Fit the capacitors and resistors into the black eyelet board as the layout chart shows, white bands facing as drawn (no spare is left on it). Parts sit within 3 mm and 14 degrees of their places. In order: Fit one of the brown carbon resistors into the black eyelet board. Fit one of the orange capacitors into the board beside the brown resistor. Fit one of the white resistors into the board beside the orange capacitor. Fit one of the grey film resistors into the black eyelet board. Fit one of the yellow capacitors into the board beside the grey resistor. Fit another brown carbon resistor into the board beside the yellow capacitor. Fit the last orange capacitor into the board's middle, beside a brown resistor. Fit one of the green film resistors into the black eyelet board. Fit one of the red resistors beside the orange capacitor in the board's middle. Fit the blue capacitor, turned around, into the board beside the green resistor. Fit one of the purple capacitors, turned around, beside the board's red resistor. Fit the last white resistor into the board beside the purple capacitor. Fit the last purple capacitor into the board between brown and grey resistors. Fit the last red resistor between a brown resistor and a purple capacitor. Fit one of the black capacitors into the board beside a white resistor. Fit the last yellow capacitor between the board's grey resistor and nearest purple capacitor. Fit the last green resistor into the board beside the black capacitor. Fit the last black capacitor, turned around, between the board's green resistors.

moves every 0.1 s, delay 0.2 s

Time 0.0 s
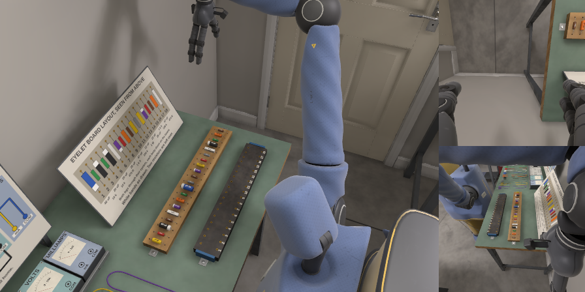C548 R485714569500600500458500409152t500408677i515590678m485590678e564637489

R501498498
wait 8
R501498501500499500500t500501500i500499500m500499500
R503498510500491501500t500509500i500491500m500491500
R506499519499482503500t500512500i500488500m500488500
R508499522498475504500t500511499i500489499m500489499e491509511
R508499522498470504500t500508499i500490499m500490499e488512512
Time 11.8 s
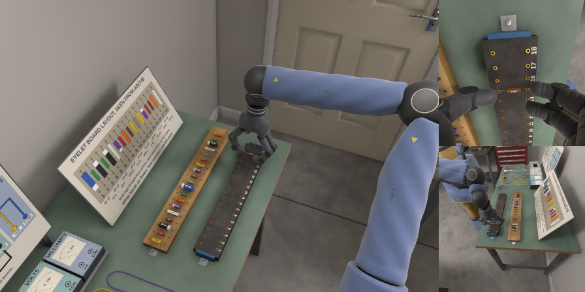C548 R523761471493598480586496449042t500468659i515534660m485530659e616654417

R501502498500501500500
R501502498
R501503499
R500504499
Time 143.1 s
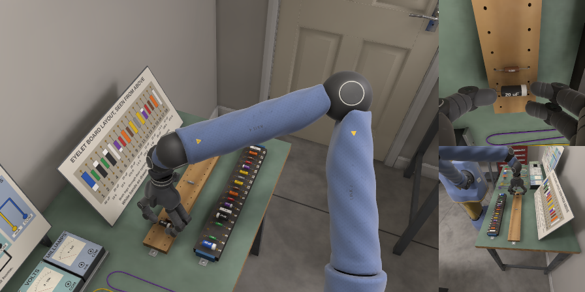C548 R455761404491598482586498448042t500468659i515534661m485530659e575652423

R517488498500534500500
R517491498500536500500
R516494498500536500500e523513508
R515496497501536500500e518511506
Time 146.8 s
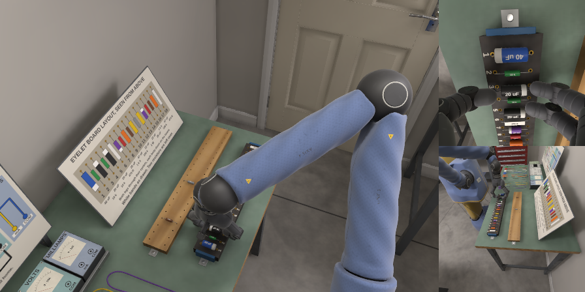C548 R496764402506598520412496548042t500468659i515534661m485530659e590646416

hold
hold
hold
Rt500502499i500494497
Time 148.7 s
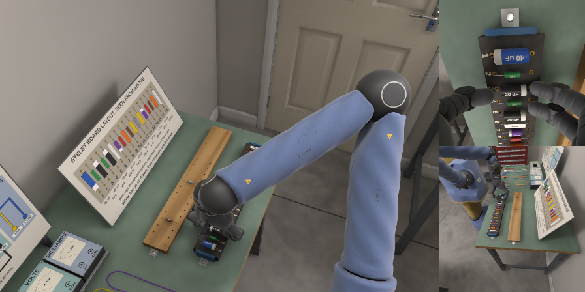C548 R496765402506598519412496548048t500464659i515534660m485534660e590647417

R501481498
R501476498m500501500
R500471499
R500471499e510490486
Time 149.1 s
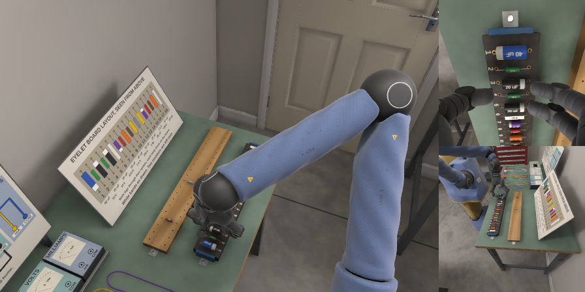C548 R496758402506598519412496548048t500464659i515534660m485534660e593644414

R500482498e507492489
R500493499e503497496
hold
hold
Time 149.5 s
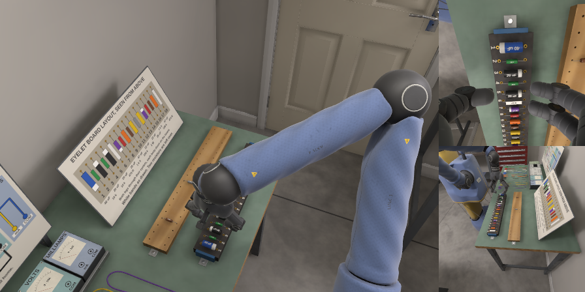C548 R496750402506598519412496548048t500464659i515534660m485535660e595640408

R501486498t500499503i500505507m500504507
R500474498t500494511i500509516m500508516
R500467498t500482517i500519516m500519516
R500467499t500472513i500524510m500525510
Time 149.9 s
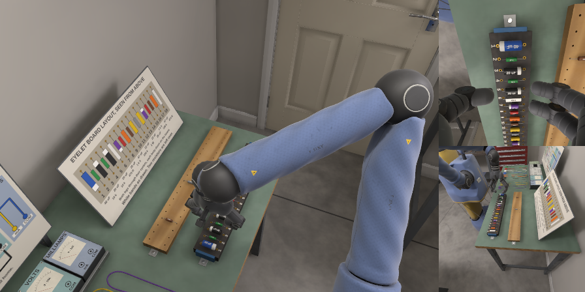C548 R496745402506598519412496548055t500462663i515540668m485540668e597638406

R500470499t500470507i500527504m500527504e509485479
R501476499500500500500t500472502i500526501m500522501e508482474
R500485498t500473500i500526500m500524500e505489482
Rt500484500i500515500m500515501e501497495
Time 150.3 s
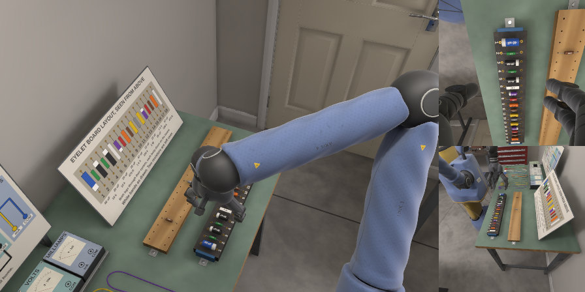C548 R496733402506598519412496548121t500427678i515571679m485570679e600631396

R500499500i500511499m500511500
Rt500495499m500506499
Rt500497499
hold
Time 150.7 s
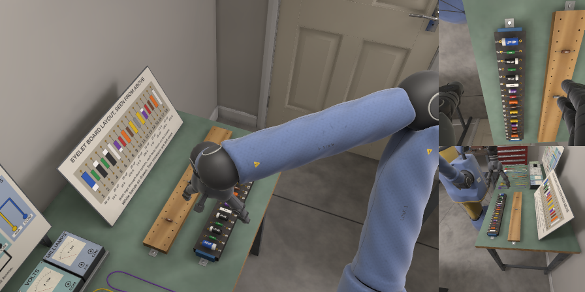C548 R496732402506598519412496548152t500410677i515590678m485588679e600630394

R501498498
Rm500501500
R501498498
hold
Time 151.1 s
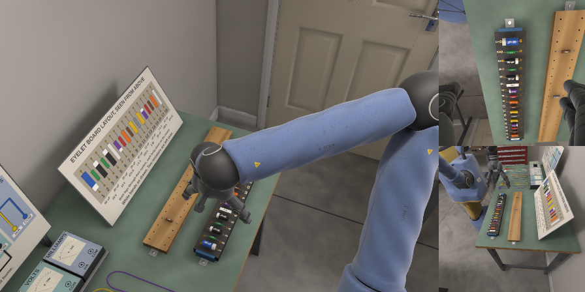C548 R496731402506598519412496548152t500408676i515591678m485590678e600630394

hold
hold
hold
hold
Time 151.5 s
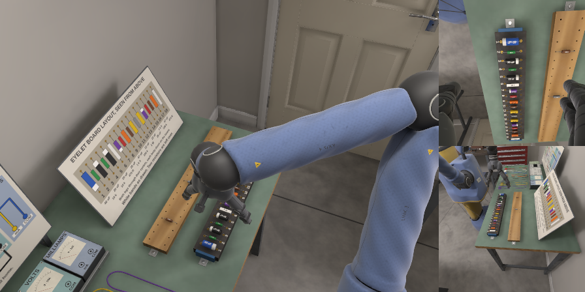C548 R496731402506598519412496548152t500408676i515591678m485591678e600630394

hold
hold
hold
hold
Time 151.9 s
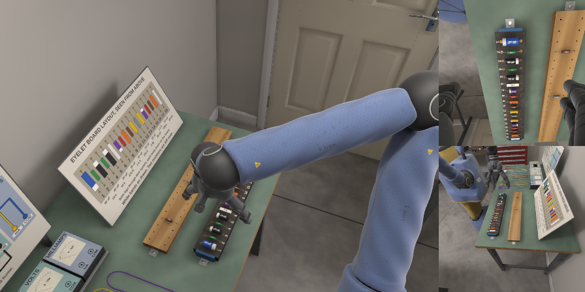C548 R496731402506598519412496548152t500408676i515591678m485591678e600630394

done
